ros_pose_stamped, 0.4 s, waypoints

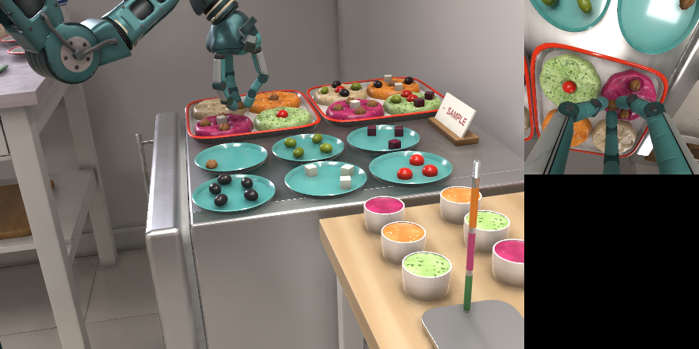R 411 314 910, 0 0 -100, -100 3 0, 14, tips 0 -15 152, 14 8 152, -13 8 152. Base. Camera 601 -752 1235, -14 90 -41, 99 11 -8
pose: {position: {x: 0.4109, y: 0.3139, z: 0.9095}, orientation: {x: 0.697, y: -0.717, z: 0.001, w: 0.001}}
gripper: {position: 0.0144}
thumb: {thumb_x: 0.0000, thumb_y: -0.0150, thumb_z: 0.1524}
index: {index_x: 0.0142, index_y: 0.0082, index_z: 0.1523}
middle: {middle_x: -0.0131, middle_y: 0.0076, middle_z: 0.1522}
base: {forward: 0.0000, left: 0.0000, turn_left: 0.000}

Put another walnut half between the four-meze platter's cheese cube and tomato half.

pose: {position: {x: 0.4108, y: 0.3127, z: 0.8957}, orientation: {x: 0.697, y: -0.717, z: 0.001, w: 0.001}}
gripper: {position: 0.0000}
thumb: {thumb_x: 0.0000, thumb_y: -0.0121, thumb_z: 0.1512}
index: {index_x: 0.0097, index_y: 0.0055, index_z: 0.1502}
middle: {middle_x: -0.0095, middle_y: 0.0048, middle_z: 0.1502}
